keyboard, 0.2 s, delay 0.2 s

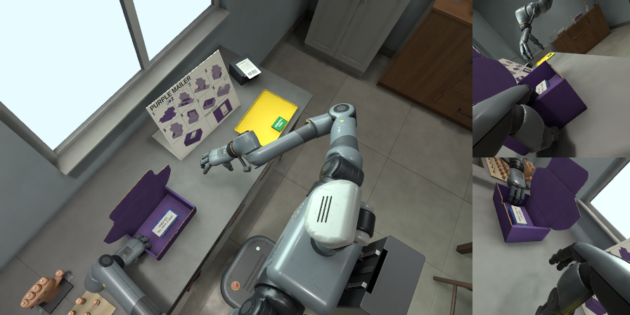R -4 1114 492, 0 100 0, -100 0 -5, 90, tips 17 -7 124, 28 100 125, 6 100 125, -17 100 121. L -279 1215 185, 14 97 20, -55 24 -80, 3, tips 17 -40 121, 25 -60 124, 6 -60 125, -14 -61 121. Camera 1232, 6 90 44, 100 -6 0

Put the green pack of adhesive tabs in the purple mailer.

R> d35 f1 w34 q6 x1 L> x3
